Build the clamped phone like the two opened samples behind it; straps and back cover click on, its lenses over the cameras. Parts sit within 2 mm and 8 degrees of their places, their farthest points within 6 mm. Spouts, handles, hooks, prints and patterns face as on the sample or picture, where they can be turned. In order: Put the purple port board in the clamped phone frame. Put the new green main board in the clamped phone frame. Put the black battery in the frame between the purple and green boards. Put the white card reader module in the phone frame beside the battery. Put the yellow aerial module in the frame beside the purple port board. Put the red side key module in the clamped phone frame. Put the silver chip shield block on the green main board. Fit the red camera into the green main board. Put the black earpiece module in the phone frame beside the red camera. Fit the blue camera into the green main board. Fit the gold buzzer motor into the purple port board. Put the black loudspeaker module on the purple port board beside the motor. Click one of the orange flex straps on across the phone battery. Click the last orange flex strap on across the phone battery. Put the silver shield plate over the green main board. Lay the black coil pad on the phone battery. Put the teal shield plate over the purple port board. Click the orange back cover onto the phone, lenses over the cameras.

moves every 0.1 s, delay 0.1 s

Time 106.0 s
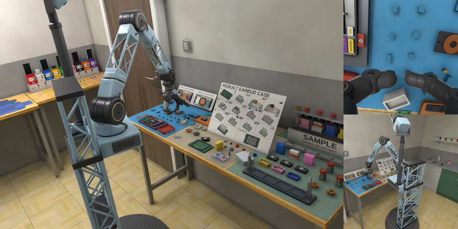C524 R481697702502600503570496571011t500482658i530625657m500516661r470624657e448534642

R509513499
R502507500
R500503500
hold
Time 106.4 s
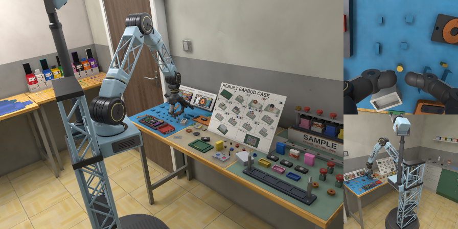C524 R490703701502600502569497573011t500482658i530625657m500516661r470624657e454538644

hold
hold
R499503500
R499507500
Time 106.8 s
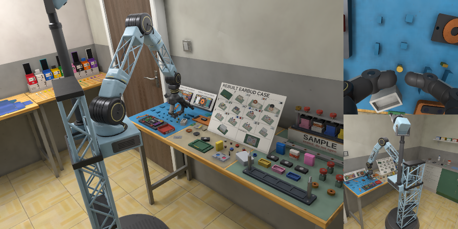C524 R490704701502600503569497572011t500482658i530625657m500516661r470624657e454539644

R499510499
R499509499
R500507500
R500505501
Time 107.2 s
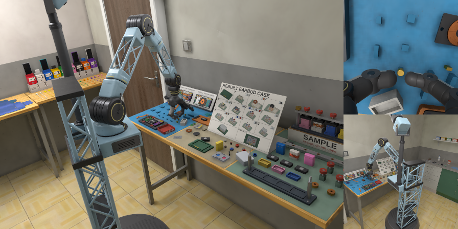C524 R489707700502600502569497572011t500482658i530625657m500516661r470624657e455540646

R500503500
hold
hold
Rt500502500m500497499
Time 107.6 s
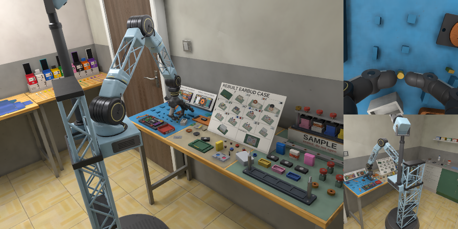C524 R489708700502600503569497572011t500482658i530625657m500516661r470624657e455541646

Rt500505500m500494499
hold
Rt500504500m500495500
Rt500500499m500499499
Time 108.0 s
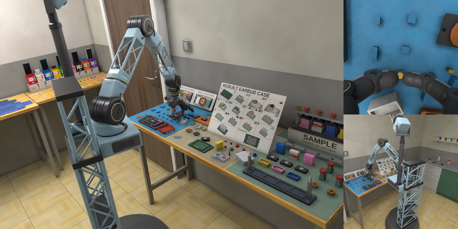C524 R489708700502600503569497572005t500485658i530625657m500513660r470624657e455541646

Ri500497503m500498498r500497503
Ri500494505r500495505
Rt500501499m500497499r500494505
R500500500i500497502r500497502
